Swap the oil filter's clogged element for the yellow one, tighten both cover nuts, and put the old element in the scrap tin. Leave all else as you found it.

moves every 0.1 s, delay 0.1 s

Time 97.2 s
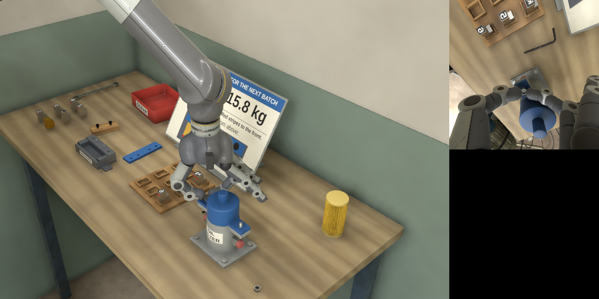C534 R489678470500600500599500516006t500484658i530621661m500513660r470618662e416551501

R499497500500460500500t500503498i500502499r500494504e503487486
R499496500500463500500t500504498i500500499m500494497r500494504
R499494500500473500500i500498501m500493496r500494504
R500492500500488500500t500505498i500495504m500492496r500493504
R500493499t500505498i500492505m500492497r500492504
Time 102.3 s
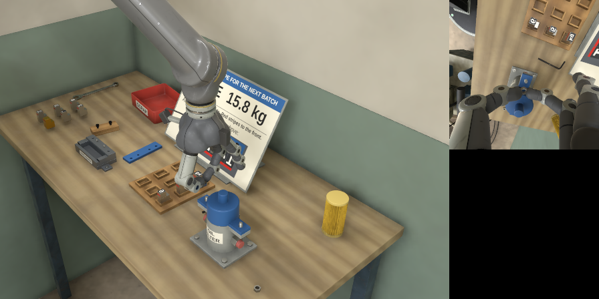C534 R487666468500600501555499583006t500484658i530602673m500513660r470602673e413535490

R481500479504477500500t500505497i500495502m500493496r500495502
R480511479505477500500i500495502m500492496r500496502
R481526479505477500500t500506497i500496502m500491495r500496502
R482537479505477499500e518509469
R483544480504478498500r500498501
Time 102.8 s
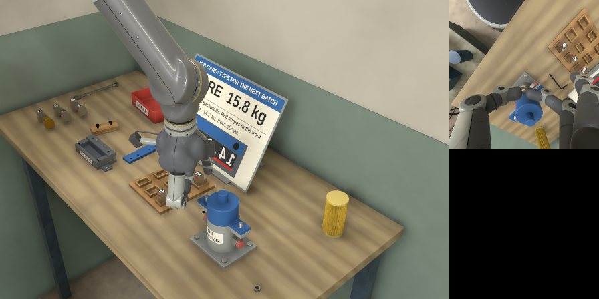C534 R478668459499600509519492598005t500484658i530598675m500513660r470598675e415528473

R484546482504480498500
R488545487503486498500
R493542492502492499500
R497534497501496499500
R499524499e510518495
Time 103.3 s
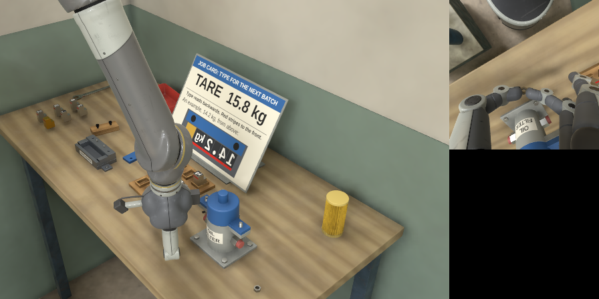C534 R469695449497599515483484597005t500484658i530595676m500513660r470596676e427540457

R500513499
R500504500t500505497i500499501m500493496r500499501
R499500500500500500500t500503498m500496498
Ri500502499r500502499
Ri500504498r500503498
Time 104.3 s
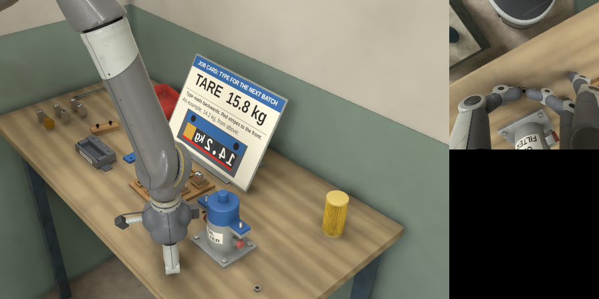C534 R469702449497599515482484597008t500483658i530595676m500514660r470596676e430545455

Rt500498500i500517491r500517490
Ri500517490r500520487
Ri500514491r500515489
Ri500512491r500512491
Ri500509493r500508494
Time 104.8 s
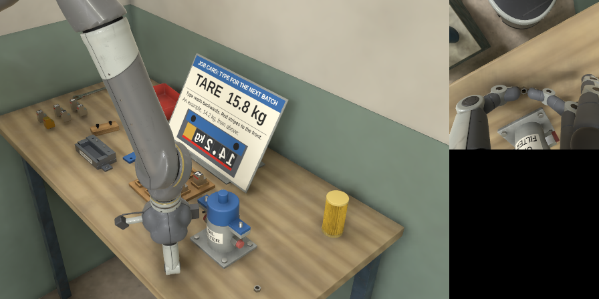C534 R469702449497599515482484597013t500481658i530617664m500517660r470617663e430545455

Rr500505496
Ri500504496
R500499500i500504496
R500489500i500504496r500502498
R500476500i500503497r500503497
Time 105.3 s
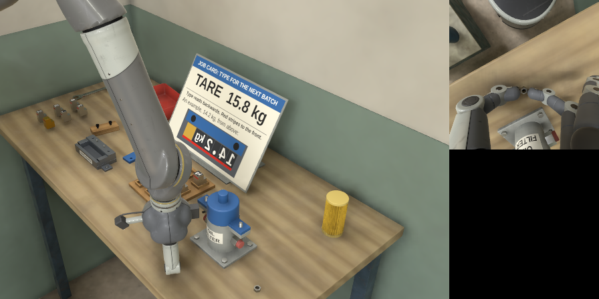C534 R469701449497599515482484597013t500481658i530621660m500517660r470622659e430545455

R500463500
R499453500
R501448501500502501500i500503497r500504496e475466510
R501447501501506501500e474469511
R504451502503516502500i500503497
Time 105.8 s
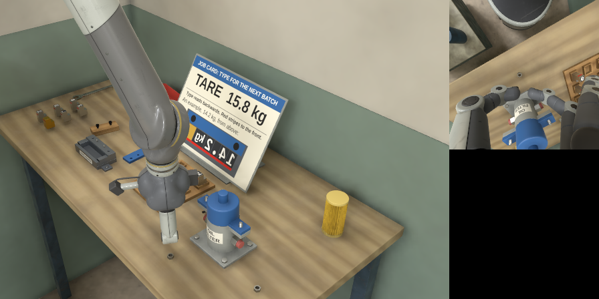C534 R469677449498599516484484597013t500481658i530619662m500517660r470622659e420529458

R507458502505528504500t500498500i500503497m500503500
R510469502507535505500t500489500i500506494m500511500
R511479503507537505500t500489500m500511500
R510486503508537504500
R509490504508537504500e497498503
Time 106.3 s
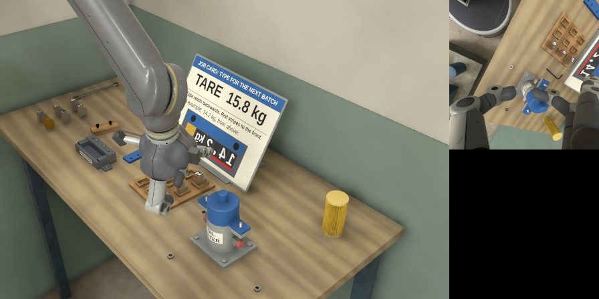C534 R474659451504596526541475587031t500472658i530619662m500526660r470622659e411519461

R509493503508537504500e498499505
R510495504509536503500e498498504
R509496503509536502500
R509497503509536502500
R508499504510536502500
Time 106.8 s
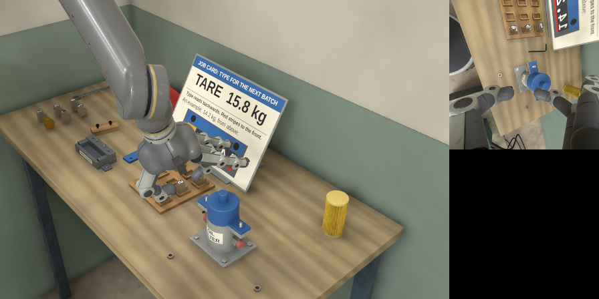C534 R479655453520592534589468533035t500470658i530619662m500528660r470622659e409518463

R509500504511536502500
R509500504511536501500
R508500504511536500500
R508501505511535500500e496499512
R509501506512535499500e496501515
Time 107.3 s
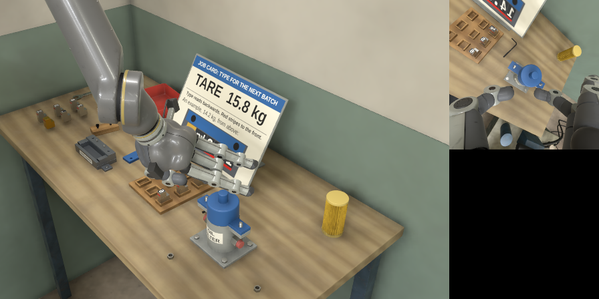C534 R485655455542586531587472460036t500469658i530619662m500528660r470622659e407517465

R510501506512535498500
R509501504512535498500
R510503505512535497500
R511504506512534495500
R512507506511532495500
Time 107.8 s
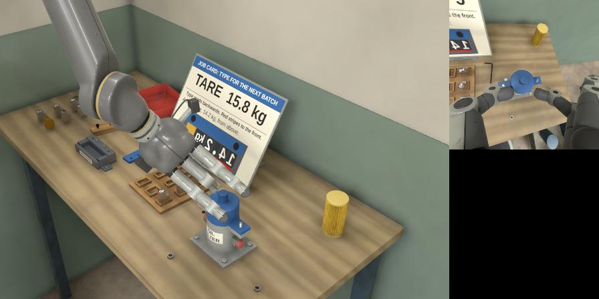C534 R491656457561578515540487409036t500469658i530619662m500528660r470622659e405518475

R512509505510530495500
R513514504508522495500
R512520503504513496500
R511522501501506498500i500503497e510529524
R510520501e510526518
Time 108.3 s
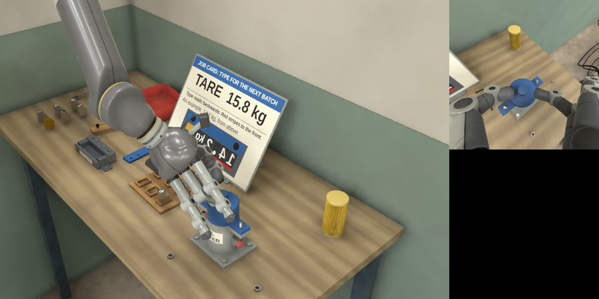C534 R497663459569572499499500400036t500469658i530619662m500528660r470622659e407529491

R505513501i500503497e507516509
Ri500503497e502505503
hold
R500499500i500505496
Ri500506495
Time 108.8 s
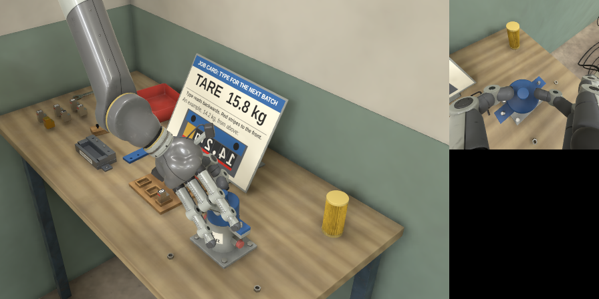C534 R499669459570572498498500400036t500469658i530615665m500528660r470622659e410537496

Ri500506495
Rt500505500i500507494m500495500r500503497
hold
Rm500495500
Rt500503500m500495500r500503497
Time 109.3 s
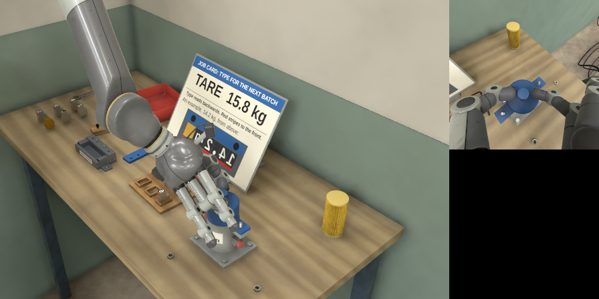C534 R500669459570572498498500400028t500473658i530624658m500524660r470622660e410537496

Rt500503500m500495500
Rt500503500m500495500
Rt500504500m500495500
Rt500499500m500495500
Rt500500499m500498499
Rt500505497i500497502m500491495r500501499
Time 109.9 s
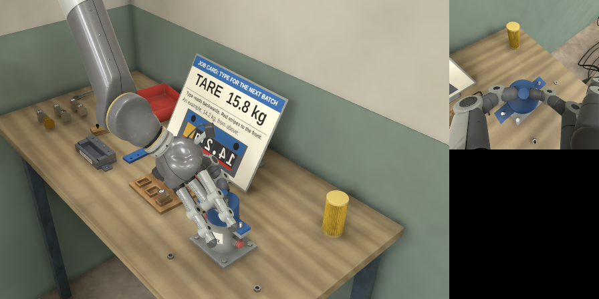C534 R500668459570572498498500400019t500476659i530625657m500517661r470621661e410536496

Rt500511494i500494505m500484490r500498502
Rt500513493i500493506m500480488r500494505
Ri500492506r500493505
Rt500514494i500492506m500480489r500492506
Ri500492506r500494504
Rt500513494i500492505r500494504
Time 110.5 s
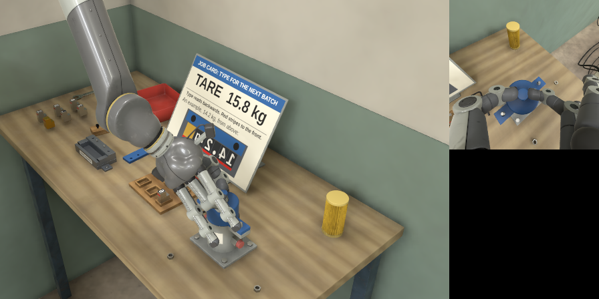C534 R500669459570572498498500400015t500477657i530616664m500516659r470613666e410537496

Ri500492505
Ri500492505r500495503
Ri500492505
R500491500
R500479500i500497501r500497501
